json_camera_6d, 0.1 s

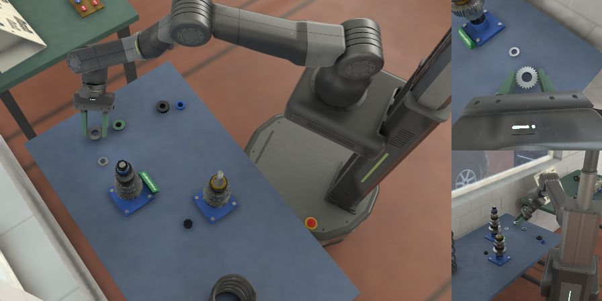R -392 -55 1491, -8 93 35, -100 -7 -5, 46. Base. Camera 1397, 7 -41 -91
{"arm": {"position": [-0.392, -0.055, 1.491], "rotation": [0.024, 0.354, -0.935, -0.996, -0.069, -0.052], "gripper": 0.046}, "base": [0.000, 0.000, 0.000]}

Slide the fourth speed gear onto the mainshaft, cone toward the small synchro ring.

{"arm": {"position": [-0.381, -0.067, 1.454], "rotation": [0.025, 0.353, -0.935, -0.996, -0.068, -0.053], "gripper": 0.032}, "base": [0.000, 0.000, 0.000]}
